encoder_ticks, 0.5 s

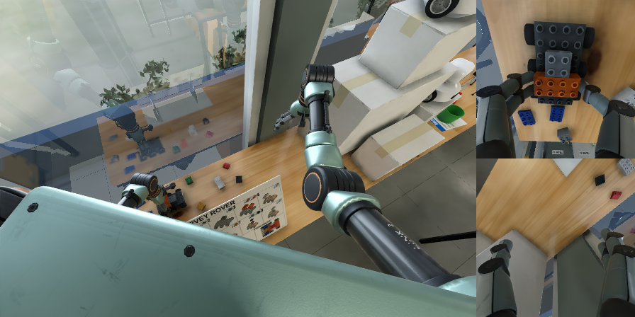R joints 43 -17 58 -12 -102 -81, 615 -90 334, 0 0 -100, 0 100 0, 126, tips 0 -75 146, 12 74 147, -12 74 147. L joints -17 24 80 25 -64 36, 291 407 49, 1 1 -100, -76 -64 -1, 61, tips 0 40 145, 12 -37 146, -12 -37 146. Torso joints 924. Base. Camera 118 18 928, 47 11 -87, 24 -97 0
2542,1859,2708,1908,883,1126,126,0,-75,146,12,74,147,-12,74,147,1858,2323,2963,2334,1323,2458,61,0,40,145,12,-37,146,-12,-37,146,924,0,0,2048

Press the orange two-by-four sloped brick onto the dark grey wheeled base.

2539,1858,2713,1907,882,1125,126,0,-75,146,12,74,147,-12,74,147,1754,2384,3136,2362,1270,2541,78,0,48,146,12,-47,147,-12,-47,147,924,0,0,2048
